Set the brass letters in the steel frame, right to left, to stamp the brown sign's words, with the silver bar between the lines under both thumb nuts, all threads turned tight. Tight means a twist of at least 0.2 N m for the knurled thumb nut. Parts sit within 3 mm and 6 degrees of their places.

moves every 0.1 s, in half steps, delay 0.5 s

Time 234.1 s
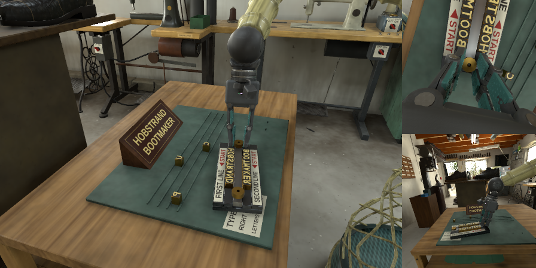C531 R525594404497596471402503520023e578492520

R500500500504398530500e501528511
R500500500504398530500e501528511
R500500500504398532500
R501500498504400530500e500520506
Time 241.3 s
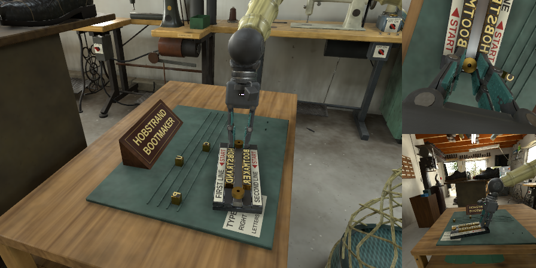C531 R525594404496596471401501516023e578494520

hold
hold
R500492500499500502500
R500482500
R500474500499500502500e507490506
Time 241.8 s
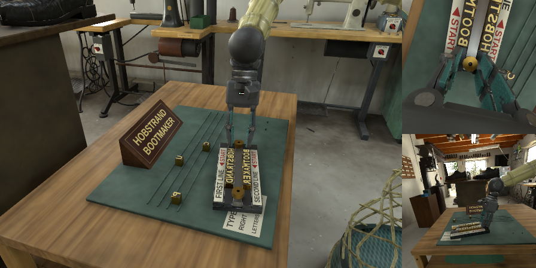C531 R525594404497596471401502517034e578493520

R503464497499498502540e507486504
R508430488500496500540e510468501
R513396475502494501540e512452495
R522392458502488501540e507448483
R529410448500484500536e499456473
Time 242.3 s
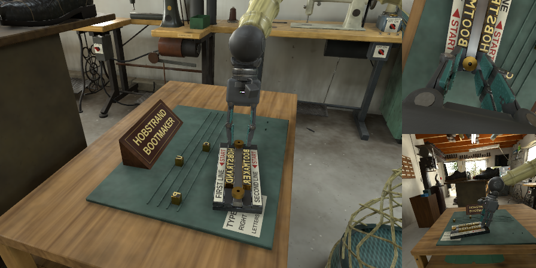C531 R525592404496596471401501517034e579492521

R530440442501484498500e490470468
R532464444501486498500e484482467
R525486455500488500500e485494473
R517496467500490500500
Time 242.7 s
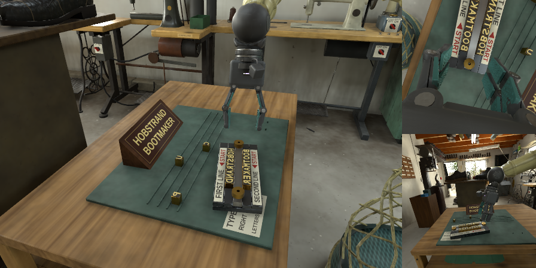C531 R527578402496596471401500515076e581486521

R509502482
hold
hold
hold
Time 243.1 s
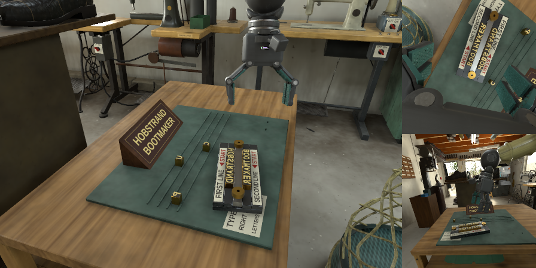C531 R533564390499596471400500503112e579478514

hold
hold
hold
hold
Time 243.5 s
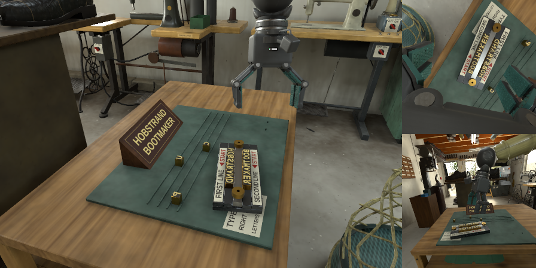C531 R535563386500596471400500499112e577478511

hold
hold
hold
hold
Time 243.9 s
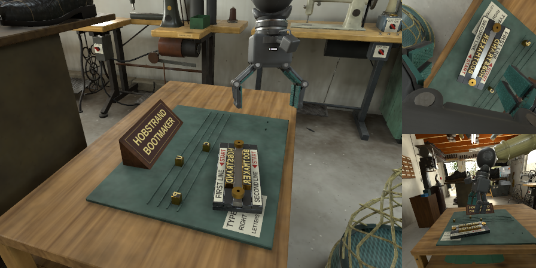C531 R535563386500596471400500499112e577478511

hold
hold
hold
hold
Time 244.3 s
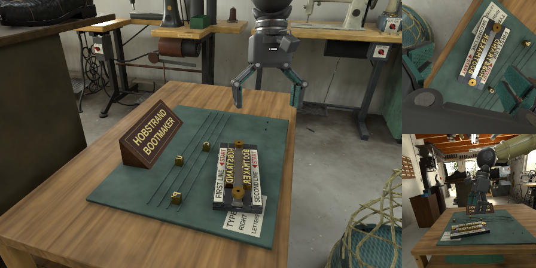C531 R535563386500596471400500499112e577478511

done
